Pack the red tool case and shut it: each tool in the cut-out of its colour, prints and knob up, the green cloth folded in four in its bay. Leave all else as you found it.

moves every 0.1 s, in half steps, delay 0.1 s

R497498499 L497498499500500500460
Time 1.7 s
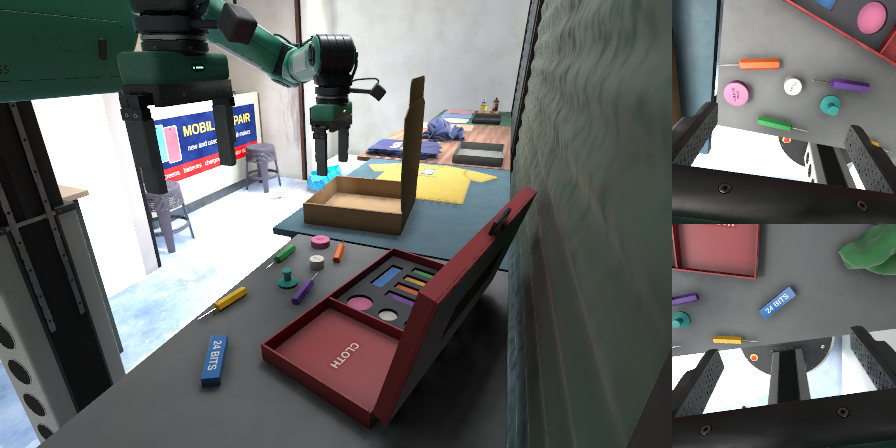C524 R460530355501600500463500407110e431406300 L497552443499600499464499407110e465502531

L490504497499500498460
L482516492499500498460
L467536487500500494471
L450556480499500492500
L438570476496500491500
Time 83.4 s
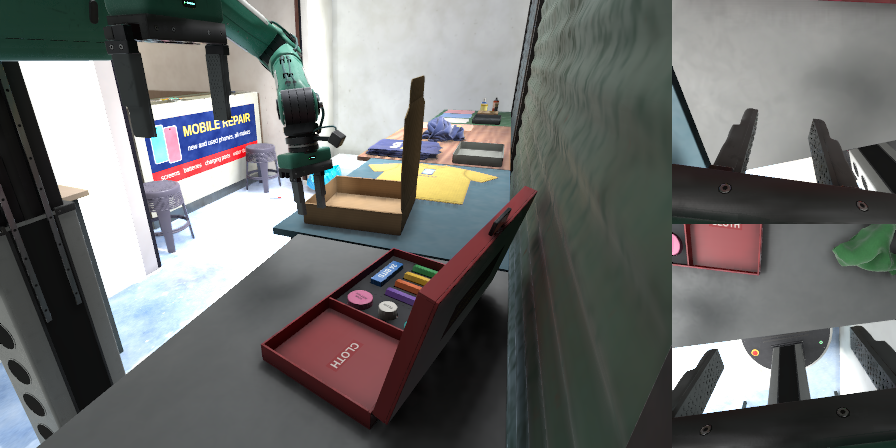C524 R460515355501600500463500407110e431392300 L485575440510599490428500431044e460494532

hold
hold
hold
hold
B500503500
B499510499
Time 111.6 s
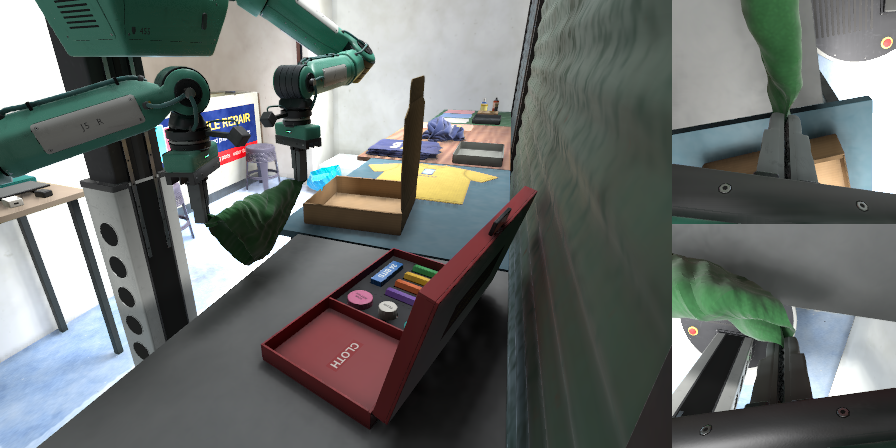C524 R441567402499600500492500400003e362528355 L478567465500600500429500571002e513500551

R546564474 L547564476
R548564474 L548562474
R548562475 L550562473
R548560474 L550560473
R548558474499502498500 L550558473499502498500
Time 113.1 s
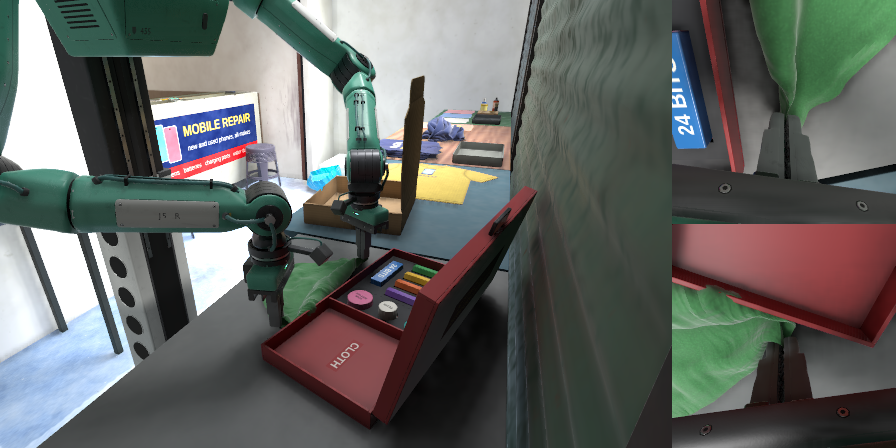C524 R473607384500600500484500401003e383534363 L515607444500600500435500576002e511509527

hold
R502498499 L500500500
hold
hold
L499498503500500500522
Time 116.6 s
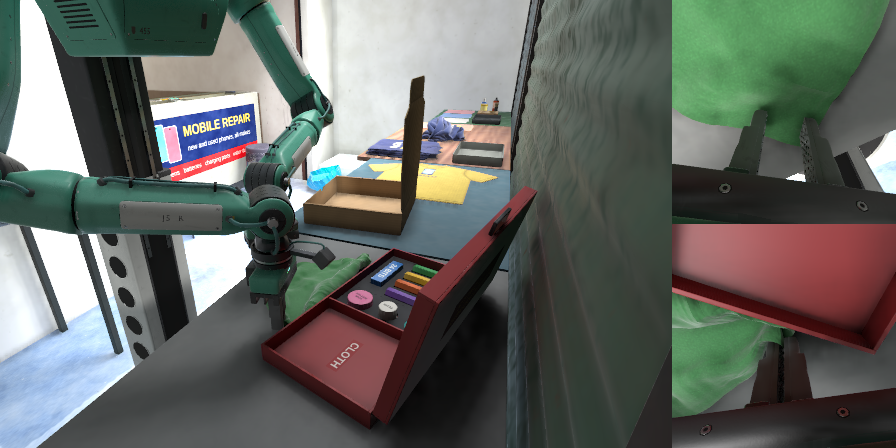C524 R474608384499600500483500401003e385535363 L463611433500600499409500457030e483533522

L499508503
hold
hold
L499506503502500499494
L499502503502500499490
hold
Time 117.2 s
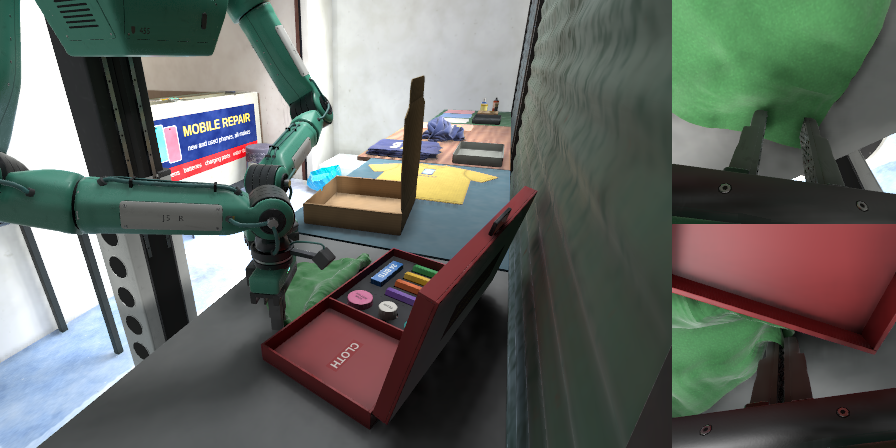C524 R474609384499600500483500401003e385535363 L463611433500600499409499458026e482533521

L501502504500498500494
hold
L500502504499498498495
L500502504
L500502504502500499497
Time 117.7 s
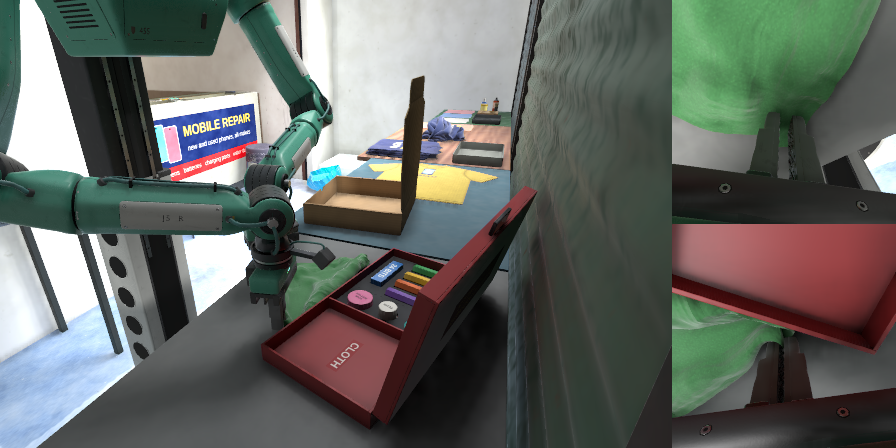C524 R474608384499600500483500401003e385535363 L463611433500600499410499457009e482533522

hold
L500502504500498500495
hold
hold
hold
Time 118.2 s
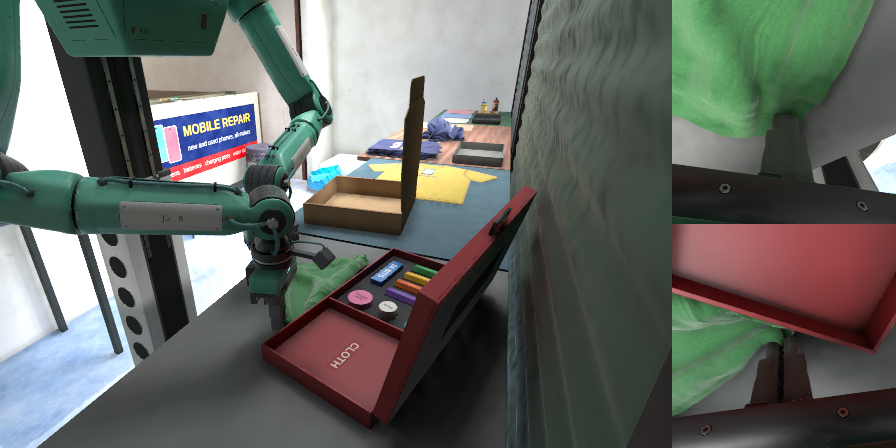C524 R474608384499600500483500401003e385535363 L463611433500600499410499456000e482534522

hold
L500494504
L500486504
hold
hold
L499498503
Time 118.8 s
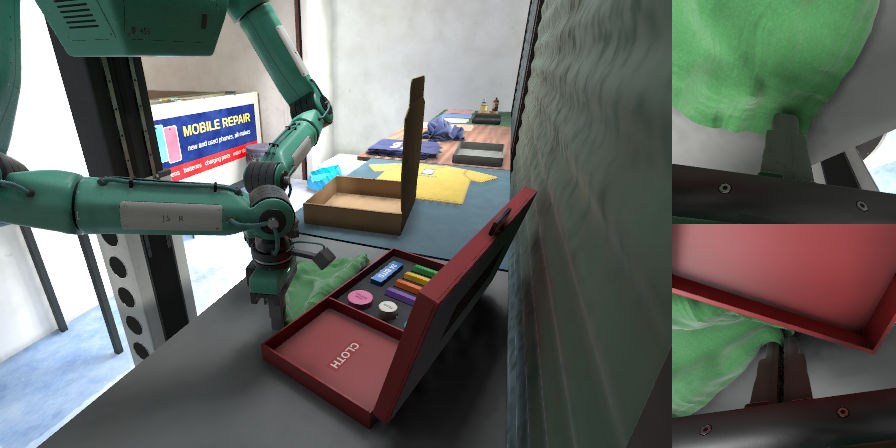C524 R474609384499600500483500401003e385535363 L463609433500600499410500456000e482533522

hold
L501496502500500500530
L501488504500508500500
L500480506500516500500
L502484510502522499500
L504496511502526499500
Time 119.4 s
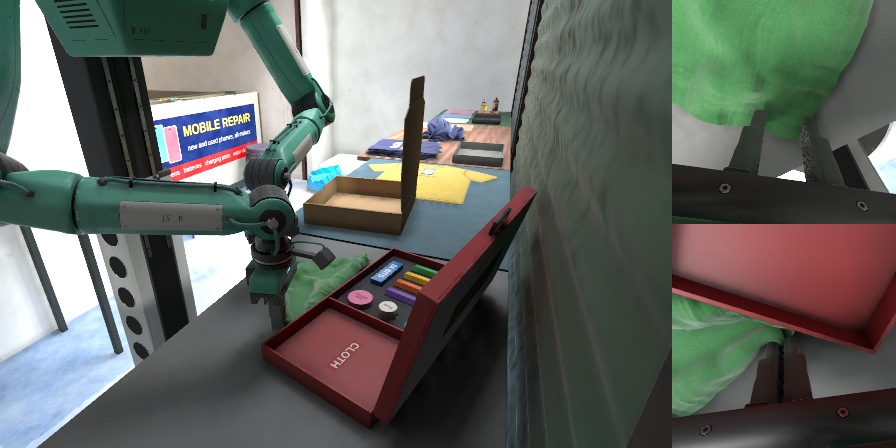C524 R474609384499600500483500401003e385535363 L463607434500600499408500461030e484532523

L503514507500518500500
L501526504
L499524503
L499516503e502500493
L499508503
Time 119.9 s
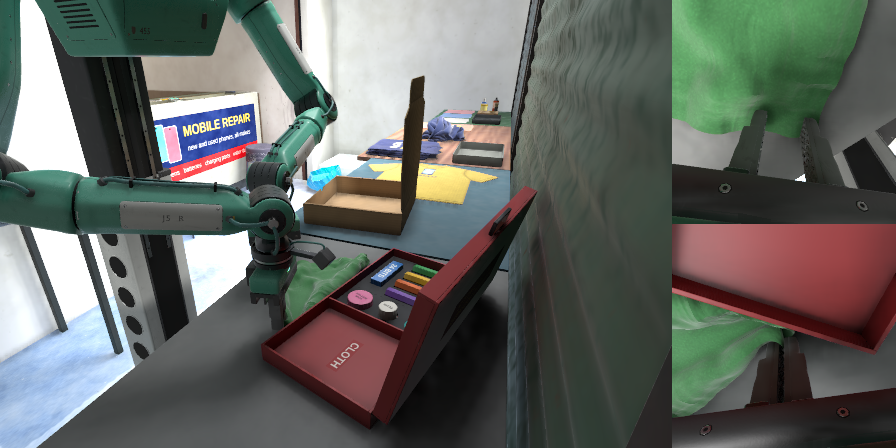C524 R474609384499600500483500401003e385535363 L464611435500600500404500473030e485532523

L501506502
hold
hold
L501504502500500500494
L499502503500500500490
L499502503502498499500
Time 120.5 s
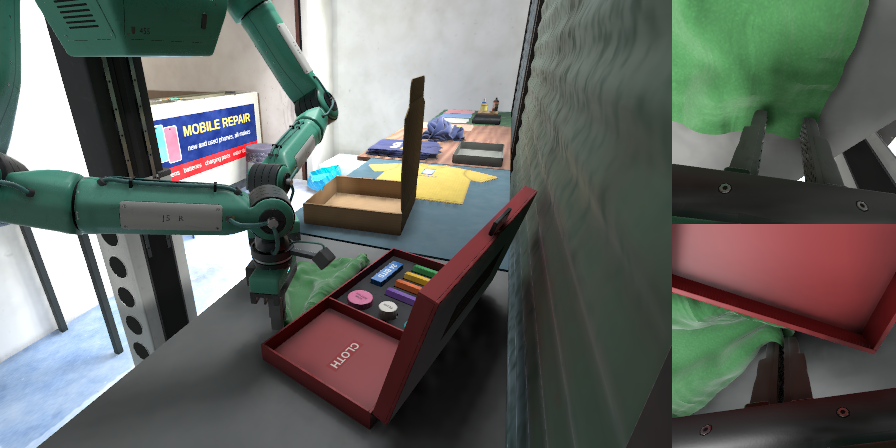C524 R474609384499600500483500401003e385535363 L464611435499600500404499473024e486531522

L499502503502498499493
hold
L501502502500498500496
hold
L499502503500498500497
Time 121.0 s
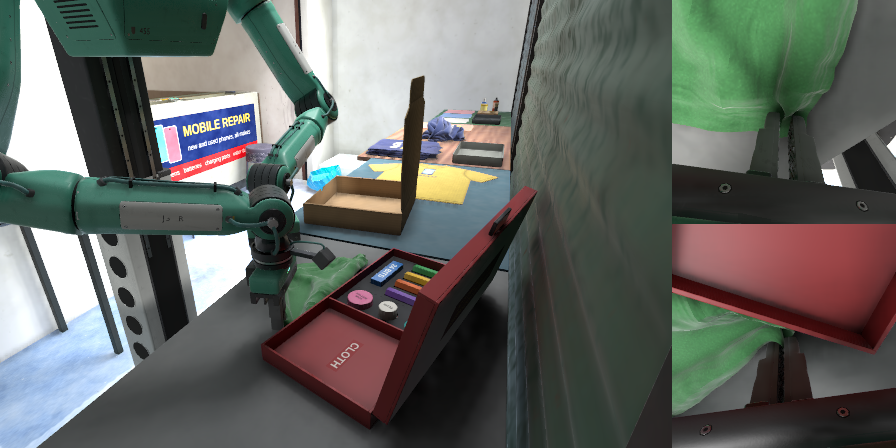C524 R474608384499600500483500401003e385535363 L464611435499600500404499472009e486531522

hold
L499502503499500498495
hold
L499502503500498500500
hold
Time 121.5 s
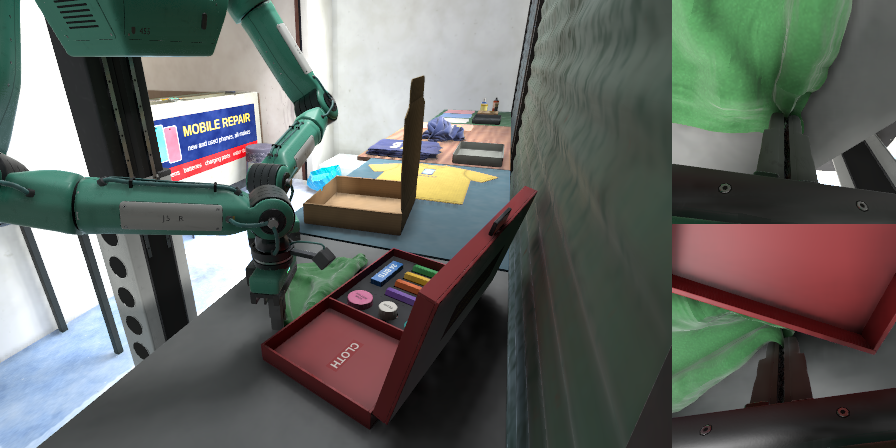C524 R474609384499600500483500401003e385535363 L464611435500600500404500472002e486531522

hold
L499494503
L499486503
L501488502
hold
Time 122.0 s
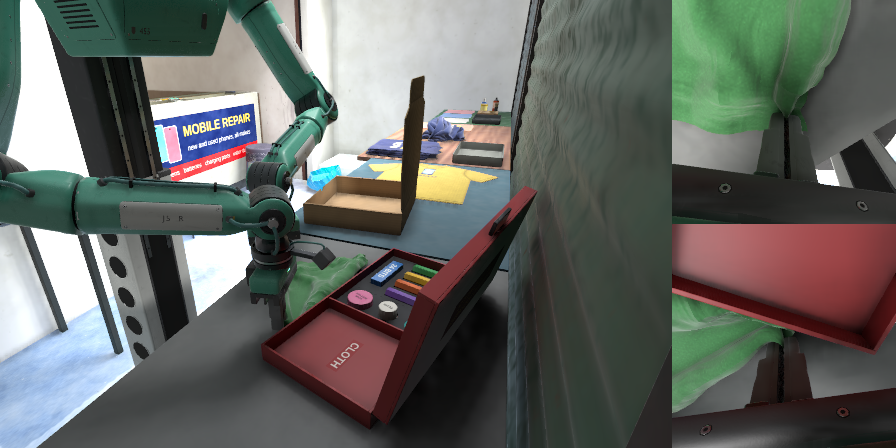C524 R474609384499600500483500401003e385535363 L464610435500600500404500471002e486531523

hold
R502492499 L498490501
R502484499 L500480500
R502474499 L503468503
R502464499 L508458504500502500500
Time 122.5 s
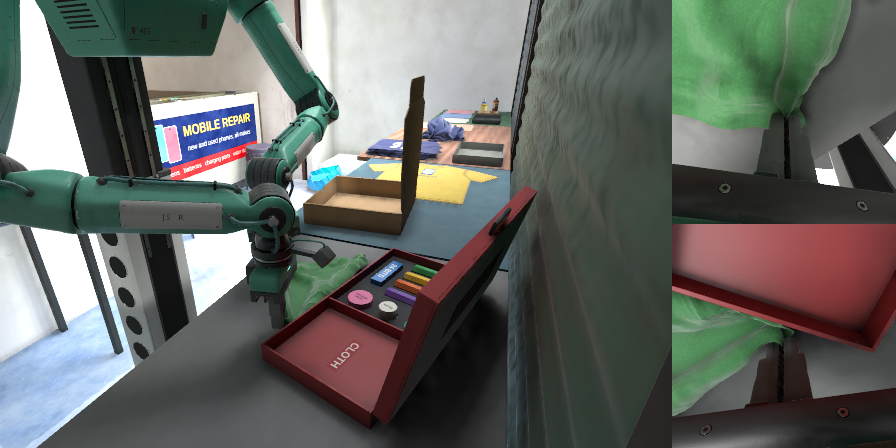C524 R474607384499600500483500401003e385535363 L464607435500600500404500471002e486531523

R503452503 L517446506500506500500
R507442506499498498500 L524438508500508500500
R508432510 L534430511500510500500
R511424513500496500500 L543420512500512500500e547462512
R515418518500494500500 L553416516500514500500
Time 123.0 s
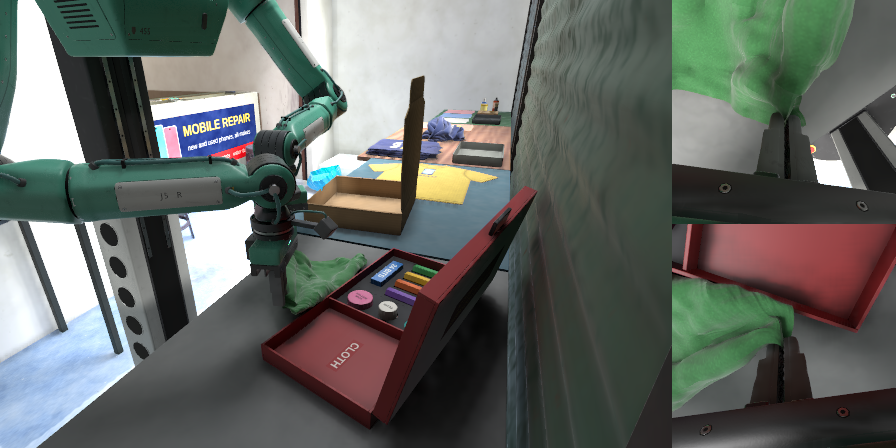C524 R475594385500600500484500401003e385533360 L470593437500600500403500476002e493526526

R516416520500494500500 L558418519500518500500
R519418523500492500500 L565422520502520499500
R522418524500492500500 L570424521502520499500
R522418526500492500500 L570424521500520500500
R522420524500492500500e554484495 L568424522500520500500
